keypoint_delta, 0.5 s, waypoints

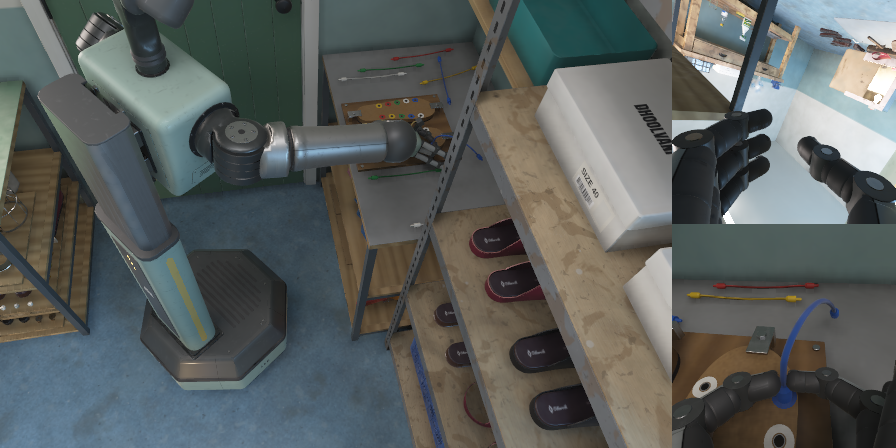R 367 1257 1120, 88 36 30, 34 -4 -94, 3, tips 0 -12 128, 23 95 136, 0 9 130, -23 91 139. L -657 1438 971, -61 6 -79, 77 30 -57, 22, tips 0 21 145, 23 -19 147, 0 -19 147, -23 -19 147. Base. Camera 2089, 4 84 54, 100 -4 0

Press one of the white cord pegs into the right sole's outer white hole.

R492416489454565513462575477t500490501i500508493m500510501r500512490 L500500499t500501500i500500500m500500500r500500500 B500500500
